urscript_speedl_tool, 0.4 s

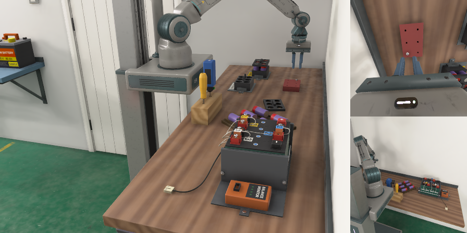R 570 480 1641, 1 100 0, -94 1 35, 20. Base. Camera 583, -2 40 92, 100 6 0

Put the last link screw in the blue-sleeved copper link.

speedl(in_tool([-0.015, -0.001, 0.080, 0.00, 0.00, 0.00]), a=5)
rq_move(208)
set_base([0.000, 0.000, 0.000])
